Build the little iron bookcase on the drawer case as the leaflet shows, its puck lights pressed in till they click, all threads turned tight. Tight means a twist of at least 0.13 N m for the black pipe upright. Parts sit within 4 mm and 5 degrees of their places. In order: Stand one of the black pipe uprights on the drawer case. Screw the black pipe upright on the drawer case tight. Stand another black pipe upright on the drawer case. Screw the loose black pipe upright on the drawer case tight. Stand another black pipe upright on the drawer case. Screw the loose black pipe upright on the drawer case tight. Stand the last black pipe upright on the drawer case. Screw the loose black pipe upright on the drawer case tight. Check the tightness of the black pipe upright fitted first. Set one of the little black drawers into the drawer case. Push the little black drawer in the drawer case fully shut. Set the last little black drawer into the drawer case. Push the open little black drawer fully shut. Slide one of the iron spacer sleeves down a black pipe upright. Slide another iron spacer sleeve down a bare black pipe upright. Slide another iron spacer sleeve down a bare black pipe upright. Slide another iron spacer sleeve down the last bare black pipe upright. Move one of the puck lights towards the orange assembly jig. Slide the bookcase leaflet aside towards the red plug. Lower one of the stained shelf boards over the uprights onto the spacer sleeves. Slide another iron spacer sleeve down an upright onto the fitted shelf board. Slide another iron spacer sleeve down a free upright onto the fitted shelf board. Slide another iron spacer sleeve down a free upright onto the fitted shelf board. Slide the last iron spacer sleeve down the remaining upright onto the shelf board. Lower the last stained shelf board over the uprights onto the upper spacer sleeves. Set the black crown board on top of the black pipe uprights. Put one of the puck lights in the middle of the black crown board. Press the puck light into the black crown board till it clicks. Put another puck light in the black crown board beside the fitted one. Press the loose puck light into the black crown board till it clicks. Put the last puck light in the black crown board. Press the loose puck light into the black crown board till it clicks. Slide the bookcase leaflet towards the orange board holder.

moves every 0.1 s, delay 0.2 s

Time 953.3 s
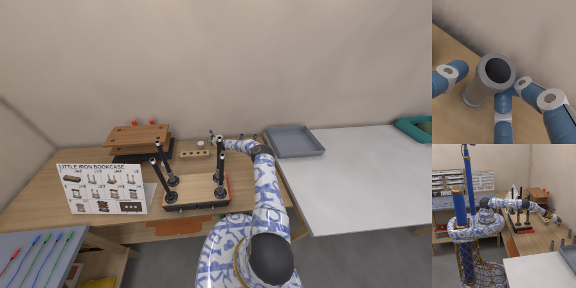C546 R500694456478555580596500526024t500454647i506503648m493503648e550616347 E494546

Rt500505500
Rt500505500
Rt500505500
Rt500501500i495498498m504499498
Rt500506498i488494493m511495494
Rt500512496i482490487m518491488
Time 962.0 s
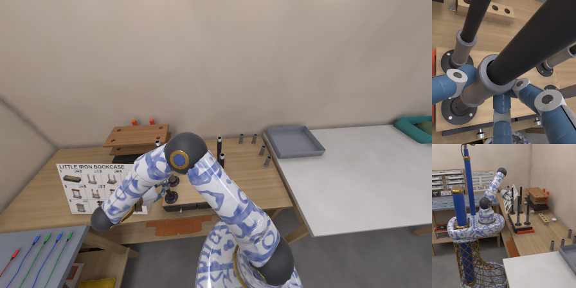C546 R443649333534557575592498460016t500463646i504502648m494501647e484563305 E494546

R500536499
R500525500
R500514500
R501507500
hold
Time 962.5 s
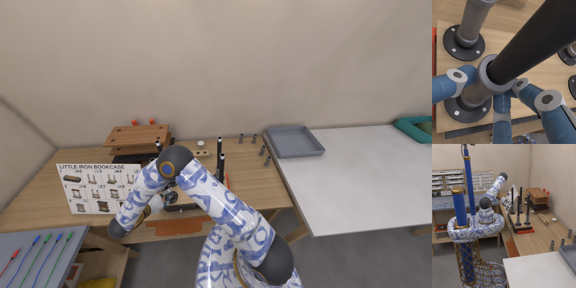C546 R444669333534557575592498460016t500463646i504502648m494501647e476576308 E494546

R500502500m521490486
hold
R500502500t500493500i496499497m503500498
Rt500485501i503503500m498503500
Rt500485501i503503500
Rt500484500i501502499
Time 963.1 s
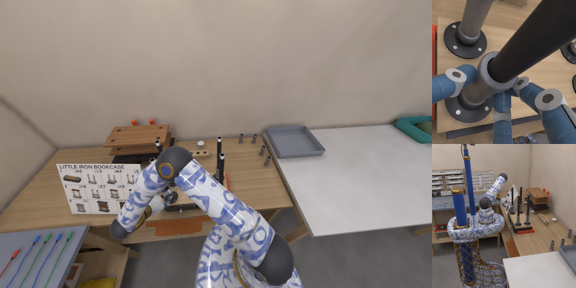C546 R443671333533557575592498461019t500460646i506502648m494501647e475577308 E494546

Rt500492500i499500499
Rt500497500
hold
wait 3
R500497496t500519500i525514499m475515500
R499493491t500514500i530517499m470518500
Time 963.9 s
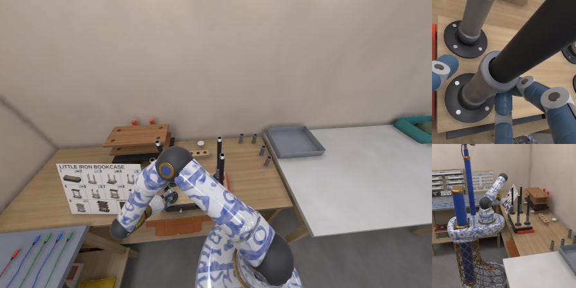C546 R443671333533557575592498461033t500444647i508504647m493504647e475577308 E494546

R498488484t500504499i530518499m470518499
R497486480e499494493
R497488483t500496500
R498492489
R499496495
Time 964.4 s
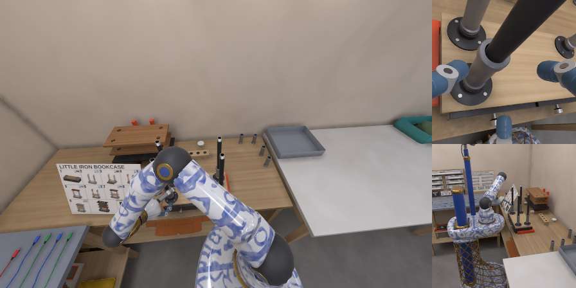C546 R442666326533557575592498461076t500453646i539523647m461523646e475574305 E494546

R500498498
hold
hold
hold
B500503500
B500510500
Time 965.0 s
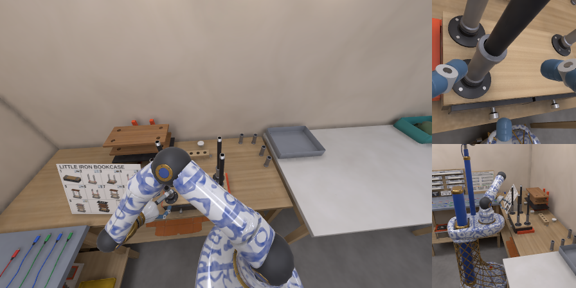C546 R442664323533557575592498461079t500452647i541524646m459524646e475573304 E494546

B500517499
B500523499
B499529499
B499534499
B499538499
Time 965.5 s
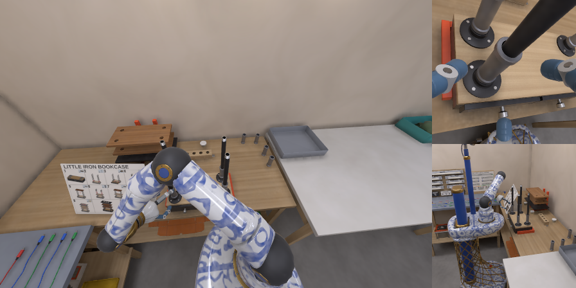C546 R442664323533557575592498461079t500452647i541524646m459524646e474573304 E494546

B499541499
B499543499
B500543499
B500543499
B499540499
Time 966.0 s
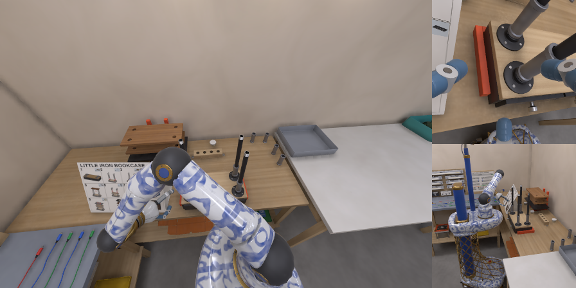C546 R442664324533557575592498461079t500452647i541524646m459524646e475573304 E494546

B499538499
B500533499
B500528499
B499522499
B499516499
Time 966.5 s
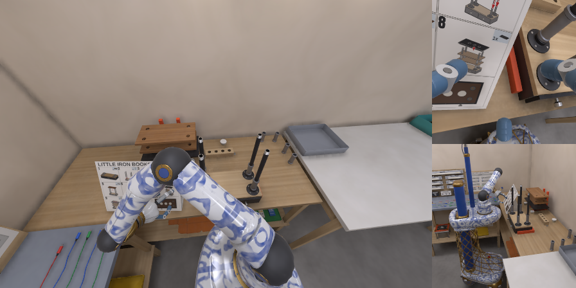C546 R442664324533557575592498461079t500452647i541524646m459524646e475573304 E494546

B500508500
hold
hold
hold
hold
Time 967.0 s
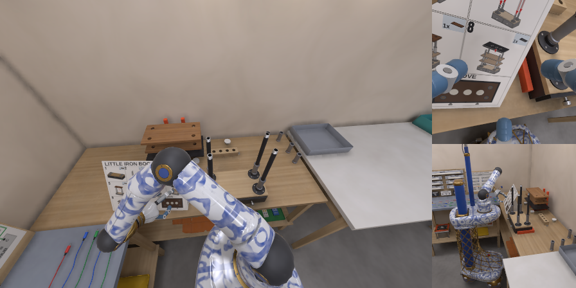C546 R442664323533557575592498461079t500452647i541524646m459524646e475573304 E494546

hold
R497492503501501502500
R494482507501501504500
R497470517502503507500
R503460526504505510500
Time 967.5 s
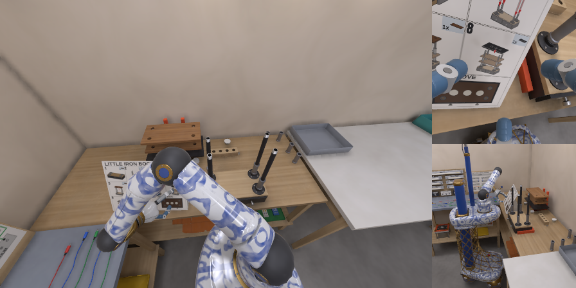C546 R442663324533557575592499460079t500452647i541524646m459524646e475573304 E494546

R506456530504507511500
R507456530504507511500
R508457532504506510500
R511459533504506510500
R514461535504507511500
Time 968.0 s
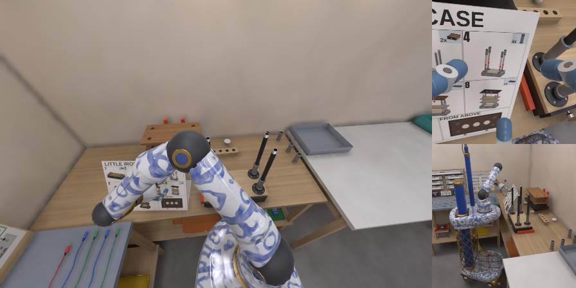C546 R442643337530559575586517452079t500452647i541524646m459524646e488558304 E494546

R516463536504507511500e530482499
R518466537504507511500
R521469539504507511500
R524473540504507511500
R526477540504507511500
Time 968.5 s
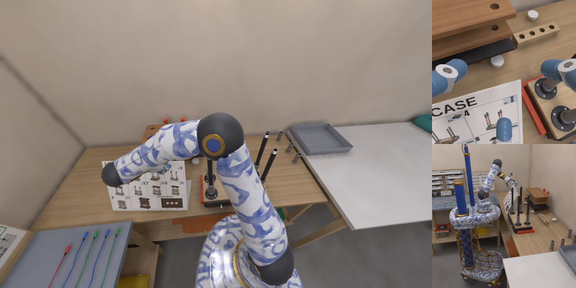C546 R450622356527560575574537444080t500452647i541524646m459524646e505547303 E494546

R528480541503507511500
R530483540503506510500
R532485541503506510500
R533488541503506510500
R533490541503506510500
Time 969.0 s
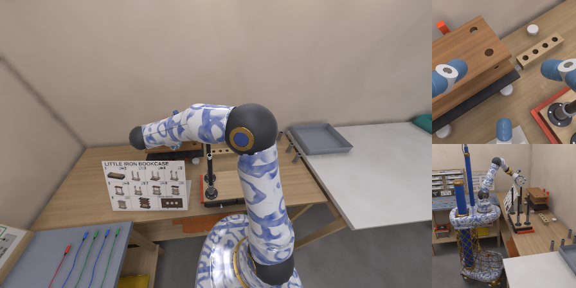C546 R465610379525561575557554438080t500452647i541524646m459524646e518541301 E494546

R534490541503506510500
R533490540503505510500
R533490540503506509500
R533491541503506509500
R533491541503506510500
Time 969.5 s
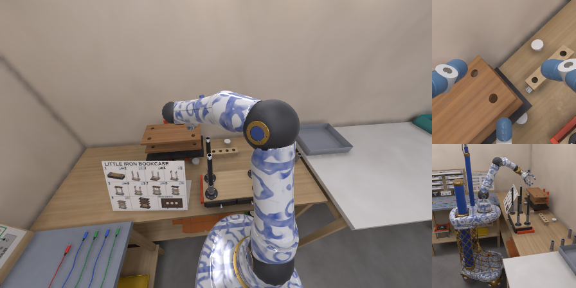C546 R483604401522561576538566435080t500452647i541524646m459524646e527541302 E494546

R535493541503506510500
R534495542503506510500
R533501541502506510500
R532508539502506509500
R530518536503505509500
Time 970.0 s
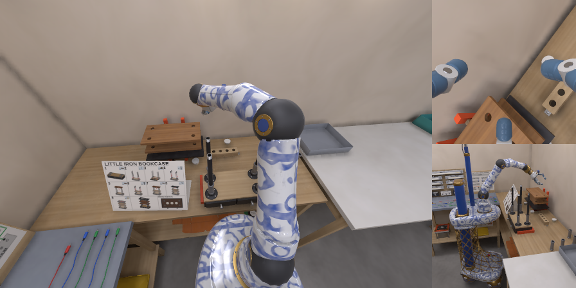C546 R501599424520562576517574435080t500452647i541524646m459524646e533545310 E494546

R525526531503504508500
R521534525502504507500
R516539519501504505500e508519519
R511543513501503504500
R507544509501502503500
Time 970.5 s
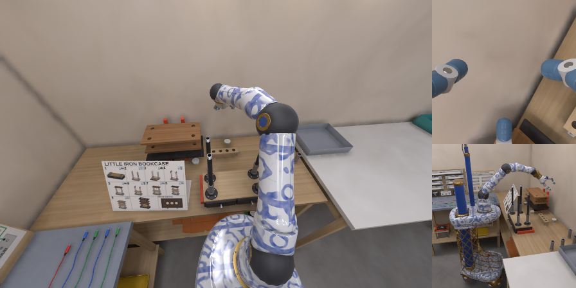C546 R517610442518563576499577436080t500452647i541524646m459524646e539554322 E494546

R504545505501501502500
R503544502
R502544501501500502500
R501545501
R501544501500501501500
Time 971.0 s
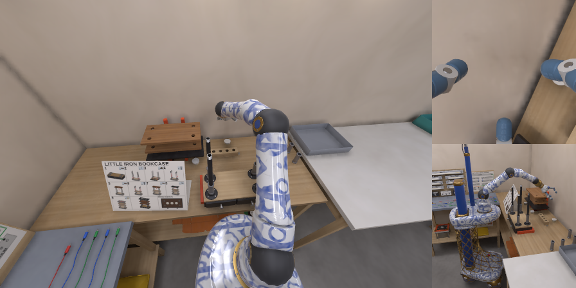C546 R521634447518563576493578437080t500452647i541524646m459524646e539563330 E494546

R501543501500501501500
R502544501500501501500
R502544500500501501500
R502543500501501501500
R502543501501501501500
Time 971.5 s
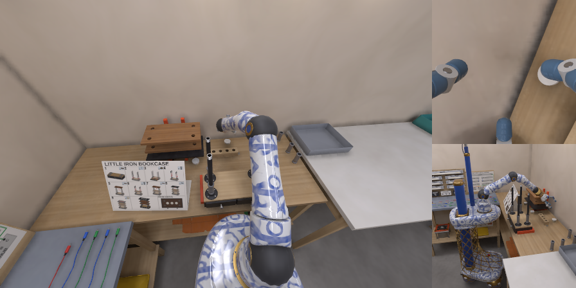C546 R522658448517563576490578438080t500452647i541524646m459524646e537574338 E494546

R502544501
R501542501500500501500
R501532501
R501522500501500501500
R501511500
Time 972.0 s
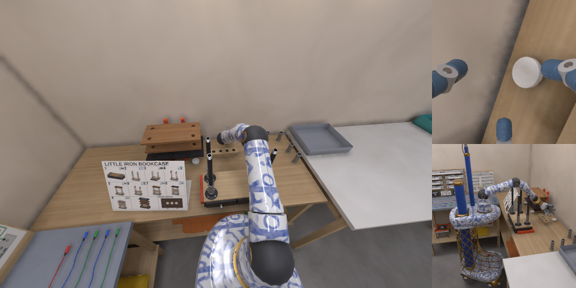C546 R523682448517563576488578438080t500452647i541524646m459524646e536589344 E494546

hold
R500500499
hold
R500500501
R501503504
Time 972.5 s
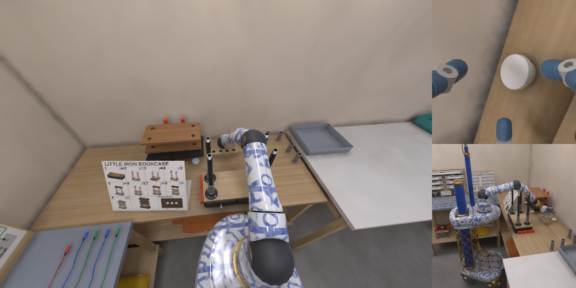C546 R523688449516563576487578439080t500452647i541524646m459524646e536594346 E494546

R502507507
R504511513500501500500
R504515516
R504516517
R504515516
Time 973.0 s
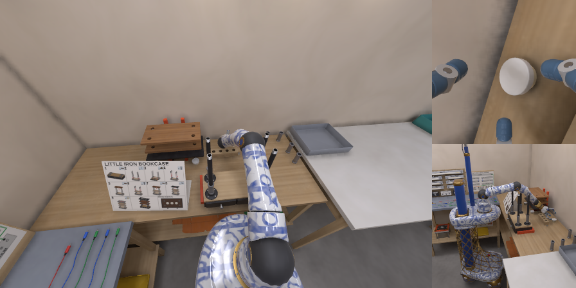C546 R524691452517563576487578439080t500452647i541524646m459524646e536599347 E494546

R503512512
R502508508
R501504504
R500501502
hold
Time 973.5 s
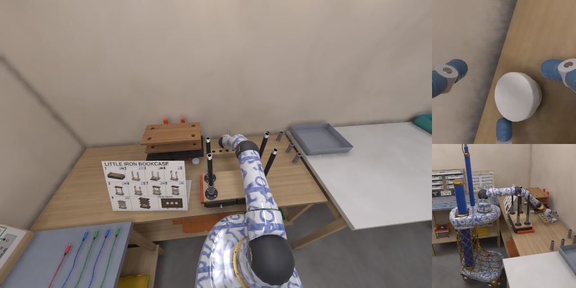C546 R526699459517563576486578439080t500452647i541524646m459524646e534612348 E494546

hold
Rt500503500i498498500m502498500
Rt500508500i493496500m507496500
Rt500512500i490494500m510494500
R500500500500500501500t500511500i490494500m510494500
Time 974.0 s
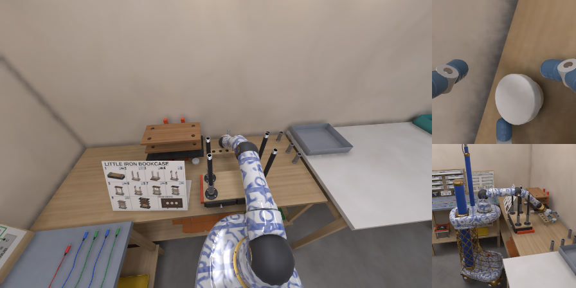C546 R526699460517563576486578439077t500454647i540523646m460523646e534613348 E494546

Rt500509498i489494498m511494498
Rt500502500i499499500m501500500
Rt500508498i489494497m510495497
Rt500518494i476487490m524487491
Rt500524490i468483484m532482485
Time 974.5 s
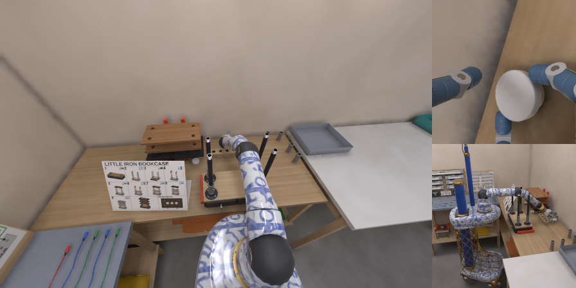C546 R525699460517563576486578439054t500467646i532517646m468518646e534613348 E494546

Rt500492502i499503501m502503501
Rt500483506i500509502m500506502
R500498500i499511502m500508502
R500494500i498506501m502506501
R501488499i497504500m503505500
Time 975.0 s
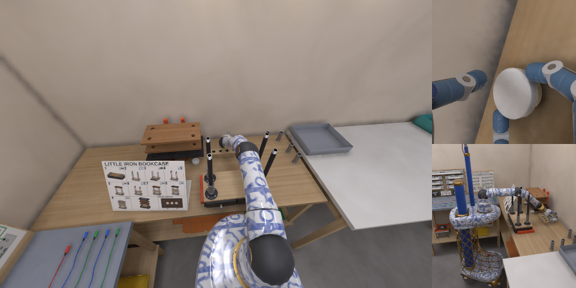C546 R526699460517563576486578439051t500470646i531516647m469515647e534613348 E494546

R505477496499503500500i497502500m504503499
R509468492499507499500i496500499m504501499
R516464486500512499500i496498499m505499499
R523465481500516500500i495497499m505498499
R530470477499518500500i495497499m505497499
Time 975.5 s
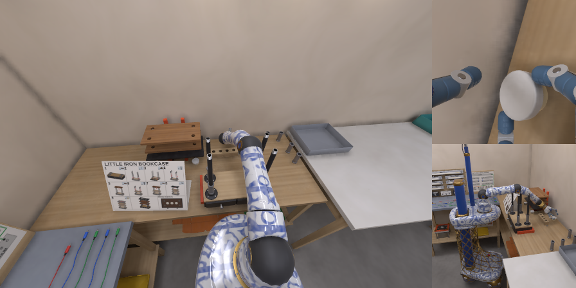C546 R528688457522563574482578440056t500467646i531521648m469521647e535604348 E494546

R534476474499518500500i494497498m505497498
R537485473499518499500i494497498m506497498
R539493471499517499500i494497498m506497498
R539501469500516500500
R536507468500515500500i493498498m507497498
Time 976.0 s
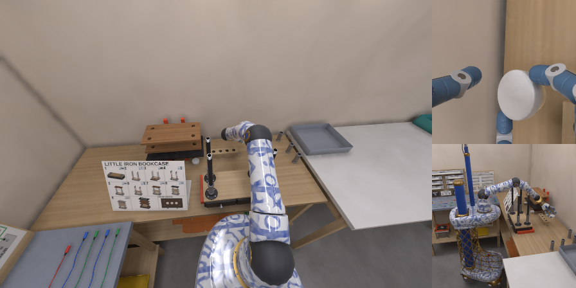C546 R546675444544563564464578448054t500467646i531518647m469518647e539587343 E494546

R528513469499514500500
R523516471499513499500i493498499
R520519471499511499500i492498499m508498499
R517520471500510500500
R516521472500510500500
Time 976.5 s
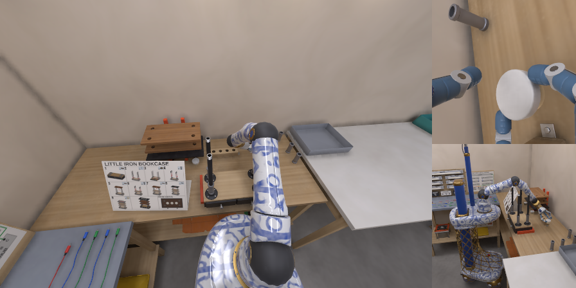C546 R563681427559563551452578459053t500467646i531517647m469517646e542583341 E494546

R515522474499510500500i491498498
R510524481499507500500m509498498
R505524490500504499500
R502520496
R501515499i490498498m510498498
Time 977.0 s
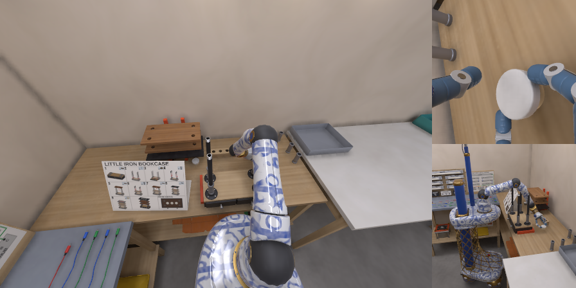C546 R570694414566563541446578466053t500467646i531517647m469517647e544587343 E494546

R500509499
R499506499i490498497
hold
Ri489499497m510499497
hold
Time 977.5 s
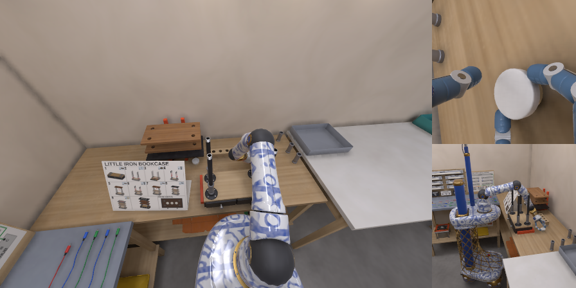C546 R571700413566563541447578467052t500467646i531516647m470515647e543593345 E494546

Rm511500497
Rt500497500i491502497m508502498
Rt500491500i497505498m503506499
R500500499t500486500i503509499m496510499
R500500499i505510499m494511499
Ri507508500m493510500
Ri508503501m493503501
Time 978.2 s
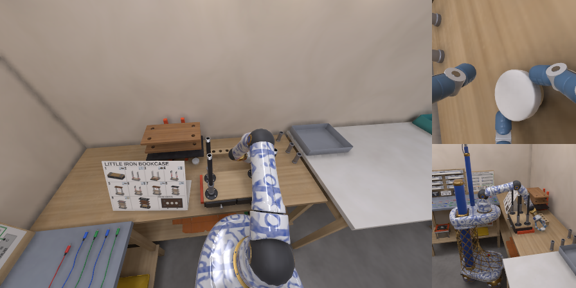C546 R571700413566563541447578467061t500458646i531519646m468519646e543593345 E494546

R500499500500501500500i506499501m494499501
Ri504498501m496497501
hold
Ri501499500
R500499500
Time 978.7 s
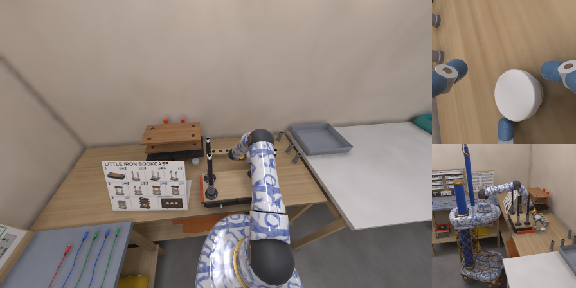C546 R571700413567563540446578467080t500452646i540525646m459525647e543593345 E494546

R498495499
R496490497
R493483495
R491476494499499500500
R488469495498499500500
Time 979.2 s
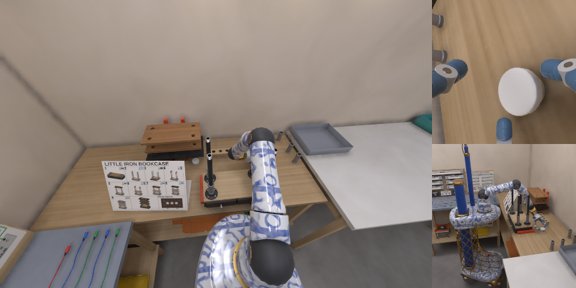C546 R569697412566563540446578467080t500452646i541524646m458525647e542591344 E494546

R487464496496498501500
R485459498494497502500
R485455499492496503500
R484453500490495503500
R484453501490494503500
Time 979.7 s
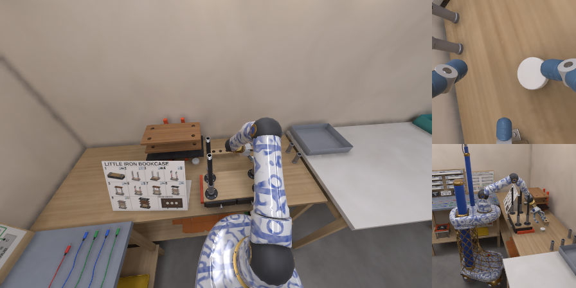C546 R562678410563567539446574460080t500452646i541524646m458524647e542576338 E494546

R484453501491494504500
R485454500491494504500
R485454500491494503500
R485456501491494503500
R488465501493495503500
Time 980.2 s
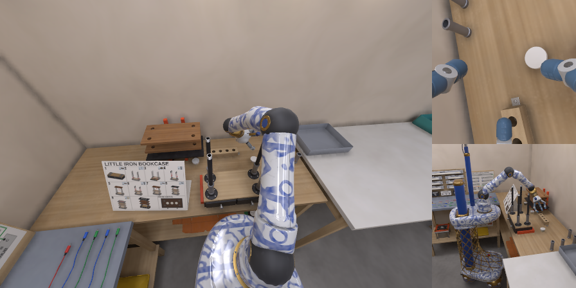C546 R553653410555577534448563442080t500452646i541524646m458524647e544560327 E494546

R492477501495497503500
R496489501
R499496501
hold
hold
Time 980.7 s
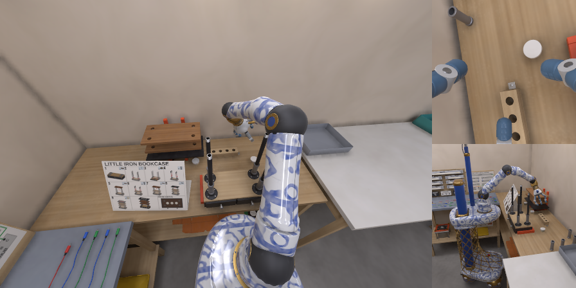C546 R548639410549582530450555433080t500452646i541524646m458524647e545555322 E494546

B500501500
B501506500
B502516500
B503527500
B504536500
B504543500
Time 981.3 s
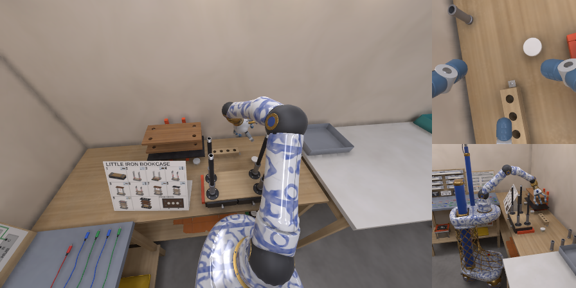C546 R548639410549582530449555434080t500452646i541524646m458524647e544555322 E494546

B505549500
B505551501
B505552501
B505549500
B505544500
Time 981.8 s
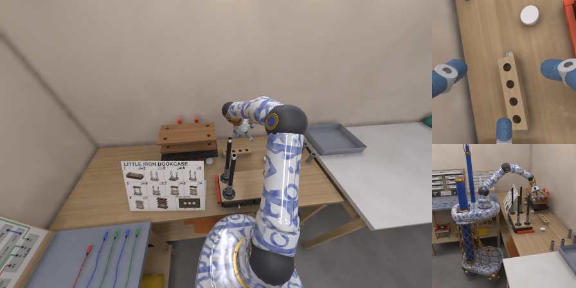C546 R548639410549582530450555434080t500452646i541524646m458524647e545555322 E494546

B504536500
B503527500
B502516500
hold
hold
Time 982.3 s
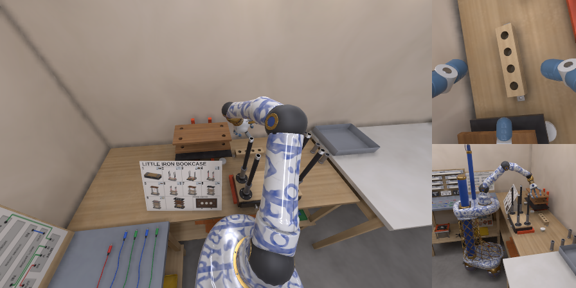C546 R548639410550581530450555434080t500452646i541524646m458524647e545555322 E494546

hold
hold
hold
hold
R493499495498497501500t500504500i496498500m504498500
